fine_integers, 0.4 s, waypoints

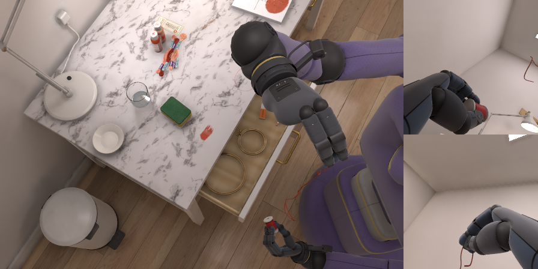R 508 -16 1494, -24 89 -40, 15 44 89, 0, tips 17 41 105, 26 41 107, 7 41 107. L 527 10 851, 24 -89 38, -84 -39 -38, 8, tips 19 -27 105, 26 -50 107, 7 -50 107. Camera 675 90 1976, -2 -34 -94, -97 25 -7
50786,-1641,149391,54,-24135,-15348,0,1653,4051,10534,2632,4078,10701,718,4082,10703,52680,1048,85108,9293,-10924,19462,801,1943,-2662,10519,2632,-5021,10651,718,-5024,10652

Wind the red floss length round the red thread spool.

50754,-1623,149399,48,-24138,-15352,0,2279,7789,8040,2632,1476,8642,718,2478,9743,52705,1136,84748,9310,-10950,19452,0,1844,-4071,10106,2632,-3979,10165,718,-4425,10358
